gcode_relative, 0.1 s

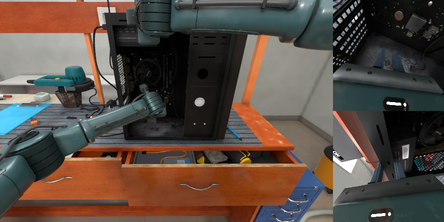R 631 74 1377, 96 29 0, 0 0 -100, 30. L 710 76 1014, 75 16 -64, 20 -98 0, 20. Base. Head 0 29. Camera 122 1 1359, 88 0 -48, 0 -100 0

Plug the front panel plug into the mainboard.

T1 G91 G1 X0.0 Y0.0 Z0.0 A0.0 B0.0 C0.0 S0.2
